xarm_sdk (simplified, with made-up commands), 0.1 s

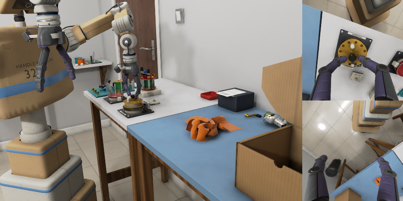R 335 -235 1083, 0 0 -100, 0 100 0, 126, tips 0 -74 146, 0 74 147. L 358 249 912, 0 0 -100, -91 41 0, 27, tips 0 22 146, 0 -22 147. Base. Camera 822 -867 1236, -31 91 -29, 95 30 -5
right.set_servo_cartesian([335.2, -234.7, 1083.0, -179.9, -0.1, 180.0])
right.set_gripper_position(850)
right.move_thumb(0.0, -74.4, 146.1)
right.move_index(0.0, 73.6, 146.7)
left.set_servo_cartesian([358.0, 249.1, 911.7, 179.8, 0.1, -114.2])
left.set_gripper_position(184)
left.move_thumb(0.0, 22.2, 146.2)
left.move_index(0.0, -21.7, 146.8)
base.move(0.0, 0.0, 0.0)

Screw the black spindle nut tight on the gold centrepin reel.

left.set_servo_cartesian([358.3, 249.0, 905.4, 179.8, 0.1, -107.7])
left.move_thumb(0.0, 22.3, 146.2)
left.move_index(0.0, -21.2, 146.7)
